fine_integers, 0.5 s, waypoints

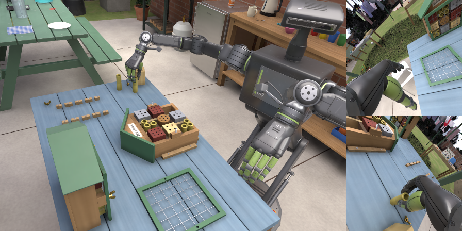R 280 -675 84, 1 0 -100, 96 28 1, 19, tips 17 32 126, 21 65 125, 4 67 126, -10 40 66, -21 39 59. L 500 161 267, 0 0 -100, -100 0 0, 96, tips 15 12 123, 21 -106 124, 4 -106 125, -13 -107 122, -28 -104 102. Base. Camera 1025 323 771, -59 -55 -60, -72 69 8
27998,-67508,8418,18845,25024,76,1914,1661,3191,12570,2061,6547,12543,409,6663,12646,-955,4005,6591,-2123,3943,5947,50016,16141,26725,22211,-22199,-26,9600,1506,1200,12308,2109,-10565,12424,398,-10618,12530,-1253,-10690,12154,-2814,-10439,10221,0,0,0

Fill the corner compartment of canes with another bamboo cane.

27951,-67532,11309,18851,25030,75,414,1475,4271,12166,2017,6129,12437,506,5566,12142,-960,4003,6598,-2104,3945,5957,50043,16112,26718,22204,-22196,-37,9600,1506,1200,12308,2109,-10565,12424,398,-10618,12530,-1253,-10690,12154,-2814,-10439,10221,-6,-15,0
